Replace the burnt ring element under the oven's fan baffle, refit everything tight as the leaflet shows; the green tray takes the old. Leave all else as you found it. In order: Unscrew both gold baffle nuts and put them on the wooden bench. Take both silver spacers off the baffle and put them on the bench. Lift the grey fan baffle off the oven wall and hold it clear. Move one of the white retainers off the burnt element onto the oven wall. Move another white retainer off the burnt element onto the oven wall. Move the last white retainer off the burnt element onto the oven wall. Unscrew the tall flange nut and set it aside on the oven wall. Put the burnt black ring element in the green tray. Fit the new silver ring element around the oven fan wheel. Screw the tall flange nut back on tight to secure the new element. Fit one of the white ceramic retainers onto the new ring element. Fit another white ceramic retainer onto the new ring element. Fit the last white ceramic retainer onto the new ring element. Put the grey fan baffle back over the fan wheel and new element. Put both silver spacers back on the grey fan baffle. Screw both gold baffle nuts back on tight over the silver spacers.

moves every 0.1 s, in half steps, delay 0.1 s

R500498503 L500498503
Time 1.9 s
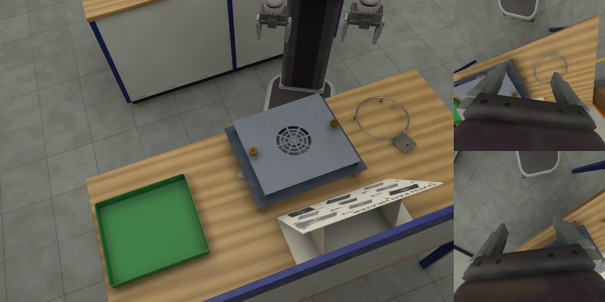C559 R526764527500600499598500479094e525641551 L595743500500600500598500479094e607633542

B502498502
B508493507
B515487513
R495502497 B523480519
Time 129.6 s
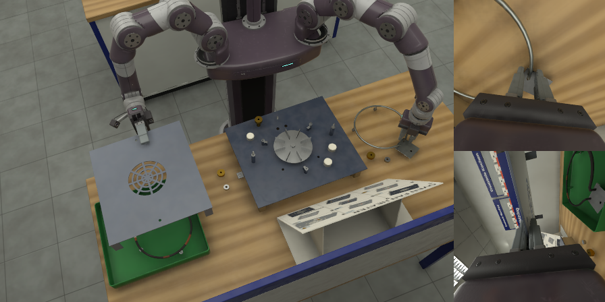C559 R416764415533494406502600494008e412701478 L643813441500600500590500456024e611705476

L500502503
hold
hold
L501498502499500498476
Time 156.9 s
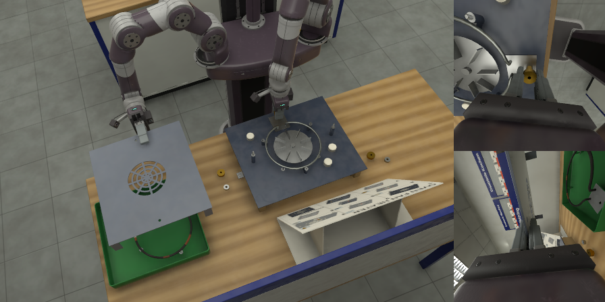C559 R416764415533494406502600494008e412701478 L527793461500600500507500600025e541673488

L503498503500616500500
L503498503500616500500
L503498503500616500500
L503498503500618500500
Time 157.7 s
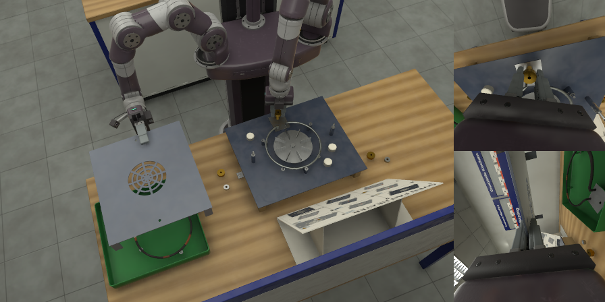C559 R416764415533494406502600494008e412701478 L527793461500600500596500472025e541673488

L503498503500616500500
L503498503500616500500
L503498503500616500500
L503498503500618500500
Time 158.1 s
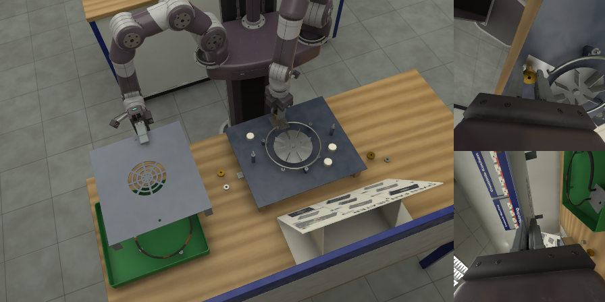C559 R416764415533494406502600494008e412701478 L527793461500600500549500413025e541673488

L503498503500616500500
L503498503500616500500
L503498503500614500500
L503498503500616500500
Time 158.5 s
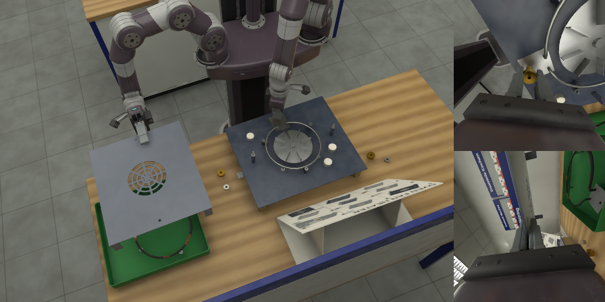C559 R416764415533494406502600494008e412701478 L527793461500600500462500408025e541673488

L503498503500616500500
L503498503500616500500
L503498503500618500500
L503498503500610500500
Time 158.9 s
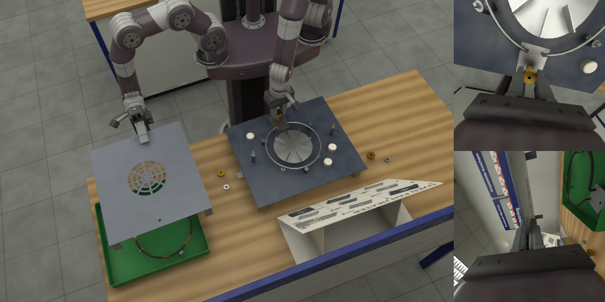C559 R416764415533494406502600494008e412701478 L527793461500600500404500471025e541673488

L503498503500568500500
hold
hold
hold
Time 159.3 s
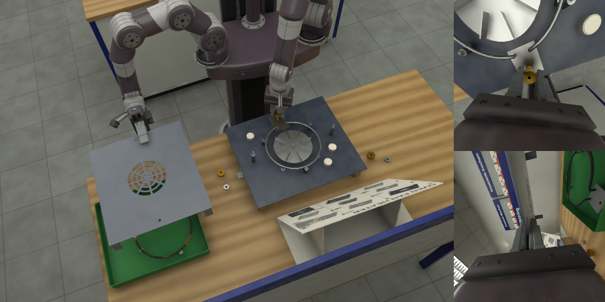C559 R416764415533494406502600494008e412701478 L527793461500600500403500523025e541673488

L503498503500450500510
L503498503500400500509
L503498503500386500500
L501498502500384500500
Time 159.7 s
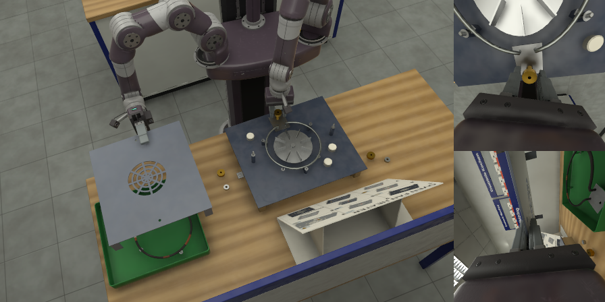C559 R416764415533494406502600494008e412701478 L527793462500600500403500475034e541673488

L501498502500382500500
L501498502500384500500
L501498502500384500500
L503498503500384500500
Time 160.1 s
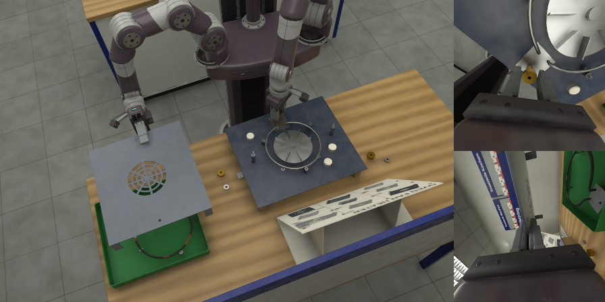C559 R416764415533494406502600494008e412701478 L527793461500600500459500409034e541673488

L503500503500386500500
L501500502500384500500
L500498503500384500500
L501498504500382500500
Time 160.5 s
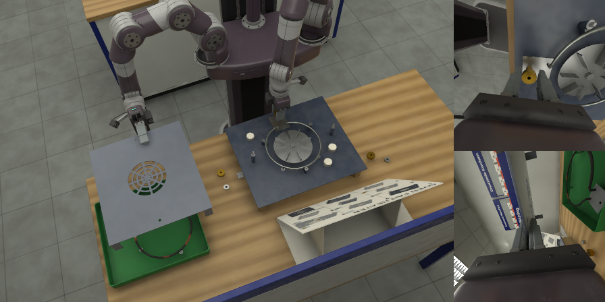C559 R416764415533494406502600494008e412701478 L527793461500600500534500406034e541673488

L503498503500384500500
L501498502500384500500
L501498502500382500500
L503498503500386500500
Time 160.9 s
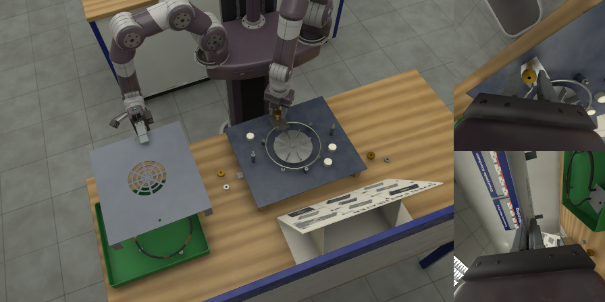C559 R416764415533494406502600494008e412701478 L527793461500600500598500479034e541673488

L503498503500384500500
L501500502500384500500
L501500502500382500500
L501498502497382500500
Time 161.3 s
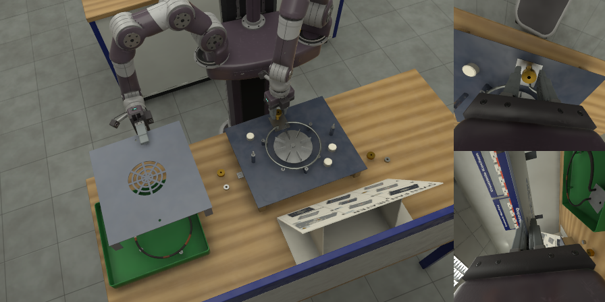C559 R416764415533494406502600494008e412701478 L527793461500600501578499563034e541673488

L503498503497384500500
L501498504500384500500
L503498503500384500500
L501498502500390500500
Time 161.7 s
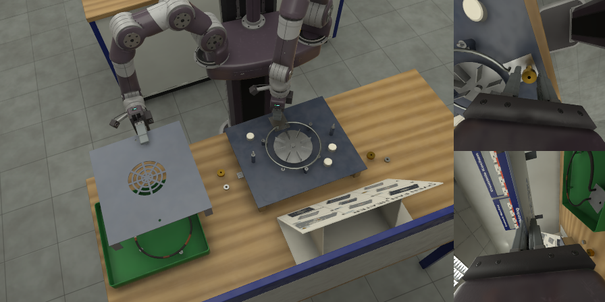C559 R416764415533494406502600494008e412701478 L527793462500600500500500600034e541673488

L501498502500432500500
L501498502498478501500
hold
hold
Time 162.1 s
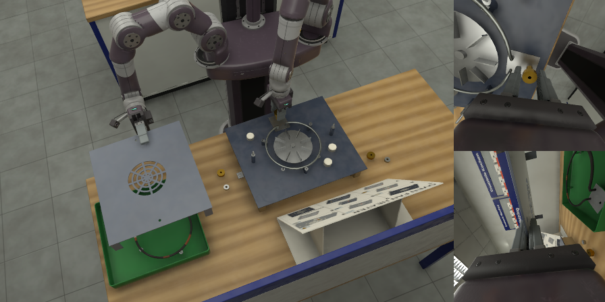C559 R416764415533494406502600494008e412701478 L527793461500600500459500591034e541673488

L503500503500550500466
L503500503500600500500
L503498503500616500500
L501498502500616500500
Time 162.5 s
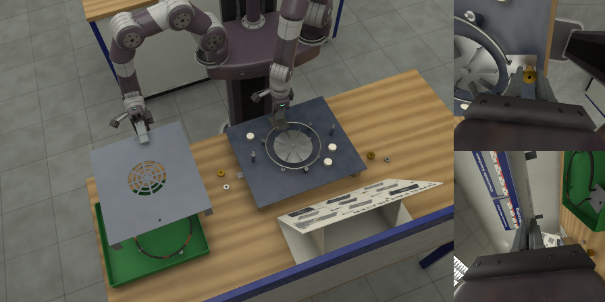C559 R416764415533494406502600494008e412701478 L527793461500600500507500600027e541673488

L501498502500616500500
L503498503500616500500
L501498504500616500500
L501498504500618500500
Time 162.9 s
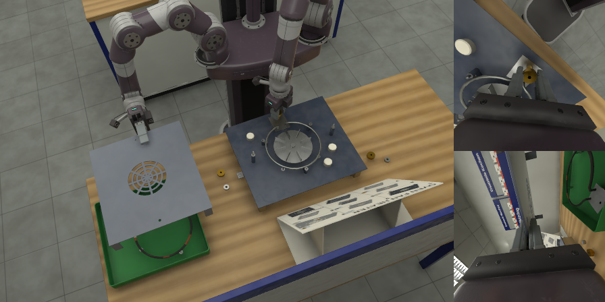C559 R416764415533494406502600494008e412701478 L527793461500600500582500557027e541673488

L503498503500616500500
L503498503501614502500
L503498503501614502500
L503498503500618500500
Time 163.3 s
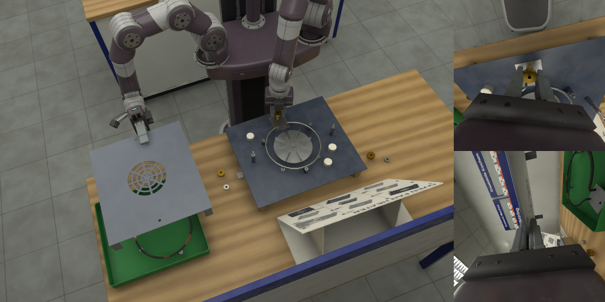C559 R416764415533494406502600494008e412701478 L527793461500600500596500473027e541673488

L503498503500618500500
L503498503500616500500
L503498503501616502500
L503498503501614502500
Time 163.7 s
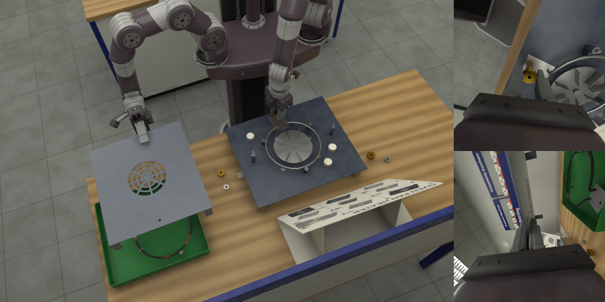C559 R416764415533494406502600494008e412701478 L527793461500600500548500412027e541673488

L503498503500616500500
L504498502500616500500
L504498502500616500500
L504498502500616500500
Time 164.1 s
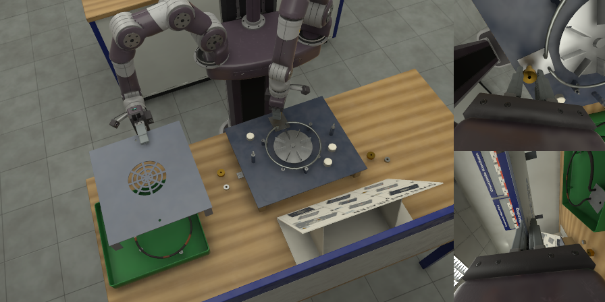C559 R416764415533494406502600494008e412701478 L527793462500600500452500412027e541673488

L504498502500618500500
L504498502500616500500
L504498502500616500500
L503498500500610500500
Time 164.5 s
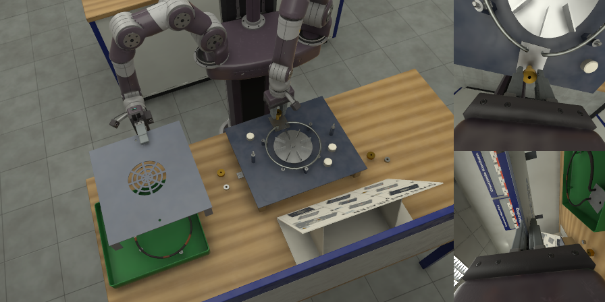C559 R416764415533494406502600494008e412701478 L527793462500600500402500482027e541673488

L503498500500566500500
L501498502500522500500
hold
hold
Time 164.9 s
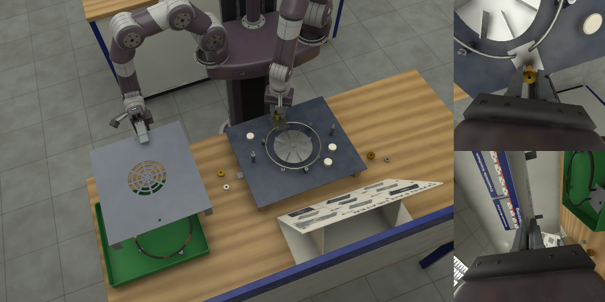C559 R416764415533494406502600494008e412701478 L527793462500600500403500523027e541673488

hold
L503498500500450500510
L503498500500400500508
L503500503500384500500
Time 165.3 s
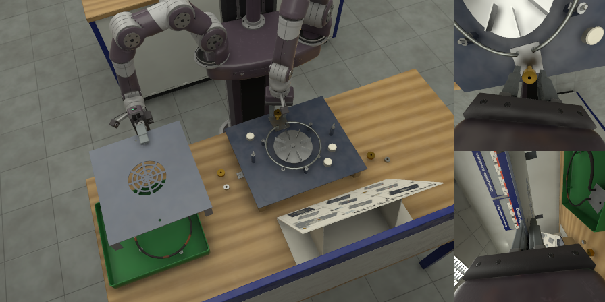C559 R416764415533494406502600494008e412701478 L527793461500600500401500487035e541673488

L501500504500384500500
L501498504500384500500
L503498503500384500500
L503498503500384500500
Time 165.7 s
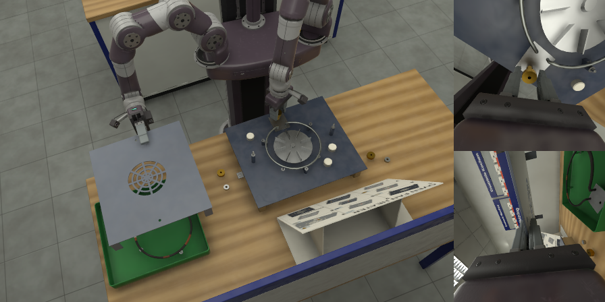C559 R416764415533494406502600494008e412701478 L527793461500600500448500414035e541673488

L501498502500384500500
L501498502500386500500
L503500503500384500500
L503500503500384500500
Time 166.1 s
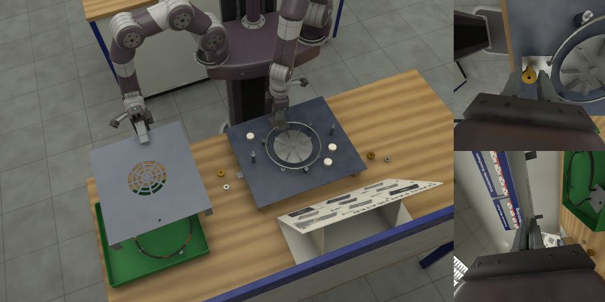C559 R416764415533494406502600494008e412701478 L527793461500600500534500406035e541673488

L503498503500384500500
L501498502500384500500
L500498503500384500500
L501498504500384500500
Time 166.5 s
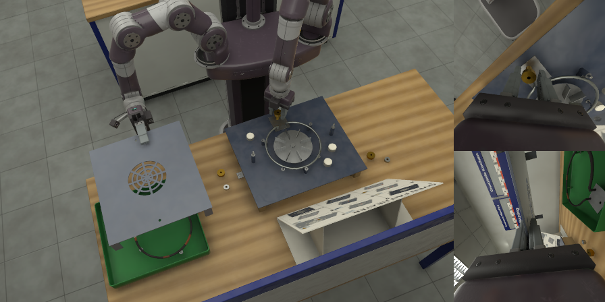C559 R416764415533494406502600494008e412701478 L527793461500600500595500468035e541673488

L503498503500384500500
L501498502500386500500
L501498502500386500500
L501500502500384500500
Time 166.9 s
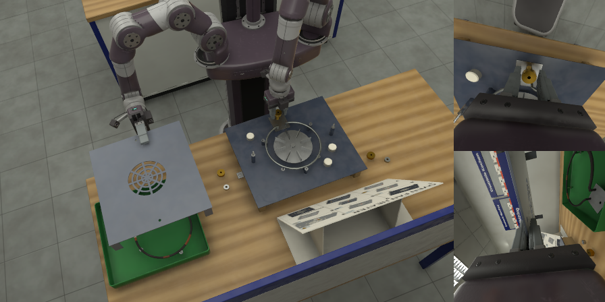C559 R416764415533494406502600494008e412701478 L527793462500600500590500543035e541673488

L501500502498384501500
L503498503497384500500
L503498503500384500500
L501498502500386500500
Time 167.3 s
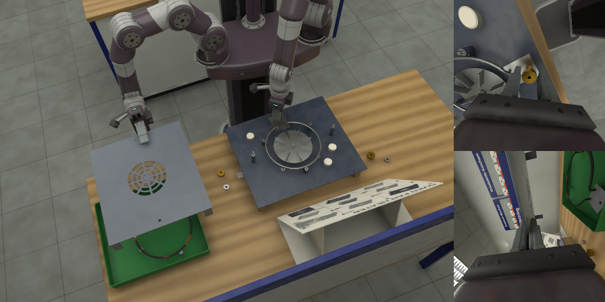C559 R416764415533494406502600494008e412701478 L527793462500600500511500599035e541673488

L501498502500386500500
L503498503500384500500
L503498503499392498500
L500498503499436498500
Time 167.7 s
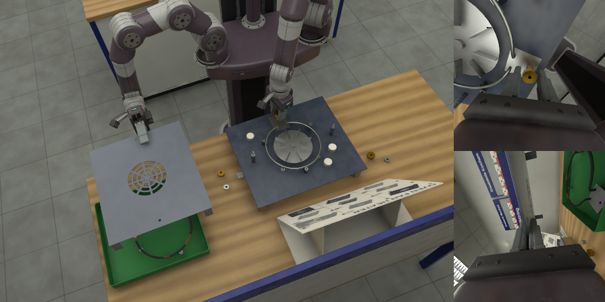C559 R416764415533494406502600494008e412701478 L527793461500600500432500573035e541673488

L500500503500478500500
hold
L503498503
L503498503498508501465
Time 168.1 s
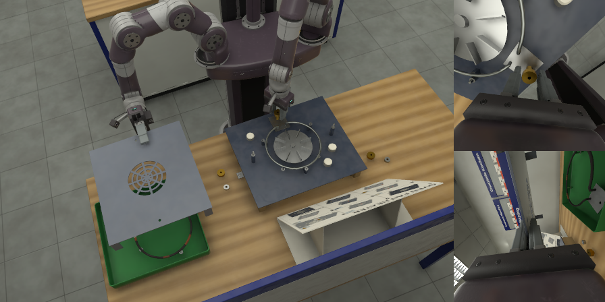C559 R416764415533494406502600494008e412701478 L527793461500600501425500566035e541673488

L503498503498550501500
L503498503500594500500
L503498503500612500500
L503498503500618500500
